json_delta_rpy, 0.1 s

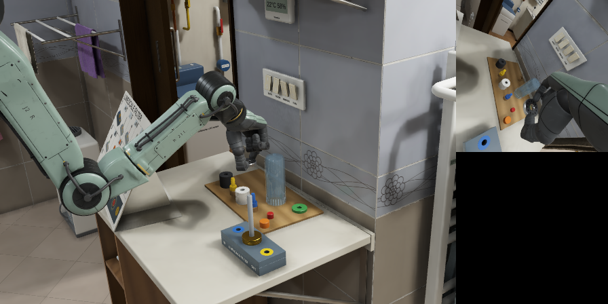R 628 5 189, 12 -13 -98, 79 61 1, 20, tips 22 29 129, 23 83 130, 8 54 76, -13 52 68. Base. Camera 6 -1056 753, 43 81 -39, 87 -49 -7

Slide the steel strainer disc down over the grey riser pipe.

{"arm": {"position": {"x": -11.2, "y": -18.0, "z": 6.0}, "rotation": {"roll": -0.2, "pitch": 0.0, "yaw": -1.2}, "grip": 0.05}}
